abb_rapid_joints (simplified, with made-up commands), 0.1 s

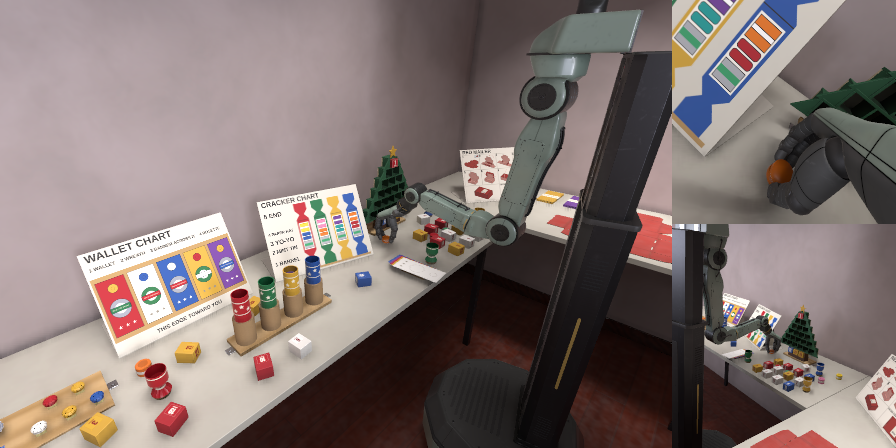R joints 13 0 103 -5 -66 8, 573 -112 38, 1 0 -100, 93 -36 0, 31, tips 20 30 149, 31 80 150, 8 80 150, -13 48 75. Torso joints 699. Base. Camera 58 1152 727, 47 -78 -42, -86 -51 -2
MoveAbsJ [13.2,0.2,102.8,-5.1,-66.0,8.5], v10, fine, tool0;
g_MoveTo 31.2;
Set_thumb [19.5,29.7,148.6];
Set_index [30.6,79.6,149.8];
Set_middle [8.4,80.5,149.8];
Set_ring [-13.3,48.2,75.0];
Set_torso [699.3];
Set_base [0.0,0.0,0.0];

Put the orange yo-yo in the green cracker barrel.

MoveAbsJ [12.3,1.1,108.8,-5.1,-73.0,8.2], v300, fine, tool0;
g_MoveTo 16.5;
Set_thumb [19.5,37.7,146.6];
Set_index [30.0,76.3,149.1];
Set_middle [8.4,77.1,148.1];
Set_ring [-13.3,48.2,72.0];
Set_base [0.1,0.0,0.0];
